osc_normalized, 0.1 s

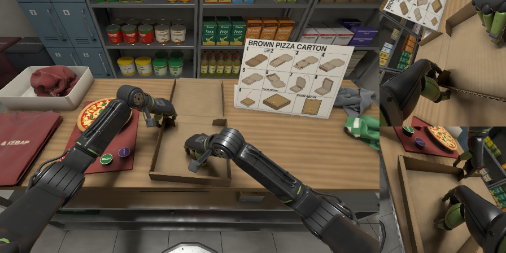R 433 -19 17, 1 1 -100, 76 65 1, 35, tips 15 12 124, 15 81 125, 6 44 74, -10 40 66, -21 39 60. L 596 100 38, 15 8 -99, -52 86 -1, 30, tips 16 -17 124, 15 -79 125, 6 -44 73, -10 -41 65, -21 -39 58. Base. Head 0 49. Camera 99 0 577, 66 0 -75, 0 -100 0

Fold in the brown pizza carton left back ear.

[0.000, 0.000, 0.000, 0.000, 0.000, 0.000, 0.58, 0.000, 0.000, 0.000, 0.000, 0.000, 0.000, 0.000, 0.000, 0.000, 0.000, 0.000, 0.000, 0.000, 0.000, 0.000, 0.009, 0.001, 0.001, -0.012, 0.019, 0.107, 0.87, -0.007, 0.062, 0.007, -0.007, -0.061, 0.006, 0.000, 0.000, 0.006, 0.000, 0.000, 0.007, 0.000, 0.000, 0.000, 0.000, 0.000, 0.000, 0.000, 0.000]
